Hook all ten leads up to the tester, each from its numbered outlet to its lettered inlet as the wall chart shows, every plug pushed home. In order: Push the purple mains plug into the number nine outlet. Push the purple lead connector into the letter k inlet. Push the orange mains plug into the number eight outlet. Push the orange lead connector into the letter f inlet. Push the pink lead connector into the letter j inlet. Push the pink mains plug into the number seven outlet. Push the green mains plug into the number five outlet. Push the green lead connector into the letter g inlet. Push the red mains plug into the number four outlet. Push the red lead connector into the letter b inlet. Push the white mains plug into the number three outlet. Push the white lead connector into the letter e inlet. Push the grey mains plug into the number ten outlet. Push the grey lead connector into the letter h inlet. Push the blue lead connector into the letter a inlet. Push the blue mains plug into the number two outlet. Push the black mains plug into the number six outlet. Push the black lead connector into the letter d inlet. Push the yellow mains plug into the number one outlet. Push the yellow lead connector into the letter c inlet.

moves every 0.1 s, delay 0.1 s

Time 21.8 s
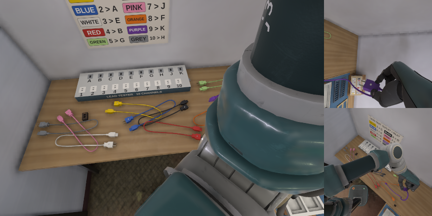C558 R567524350550571451570500572003t518535624i517561626m506545563r490543556l478541551e513467276 E455557

hold
hold
hold
hold
hold
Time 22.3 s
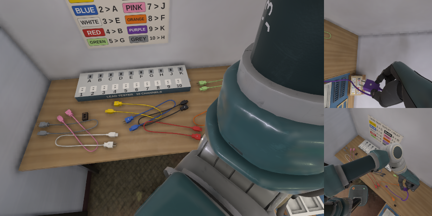C558 R567524350550571451570500572003t518535624i517561626m506545563r490543556l478541551e513467276 E455557

hold
hold
hold
Ri504471486
hold
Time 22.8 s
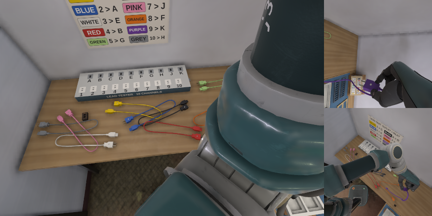C558 R567524350550571451570500572003t518535624i517561626m506545563r490543556l478541551e513467276 E455557

hold
Ri506472487
hold
hold
hold
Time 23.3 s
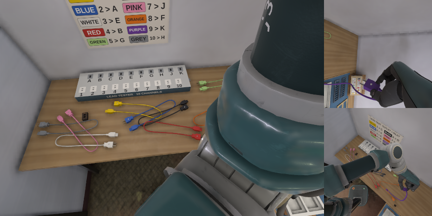C558 R567524350550571451570500572003t519535624i515561625m506545563r490543556l478541551e513467276 E455557

hold
Rt501526489
hold
hold
hold
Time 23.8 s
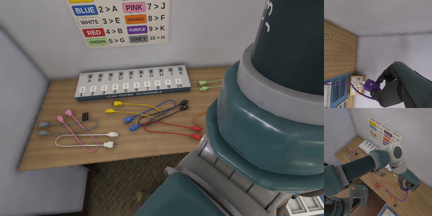C558 R567524350550571451570500572003t518535624i515561625m506545563r490543556l478541551e513467276 E455557

hold
hold
hold
hold
hold
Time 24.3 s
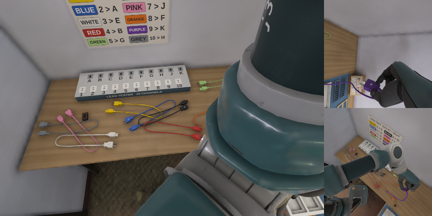C558 R567524350550571451570500572003t518535624i515561625m506545563r490543556l478541551e513467276 E455557

hold
Rt500526489
hold
hold
hold
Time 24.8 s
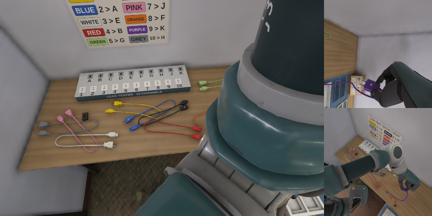C558 R567524350550571451570500572003t517535624i515561625m506545563r490543556l478541551e513467276 E455557

hold
hold
hold
hold
hold
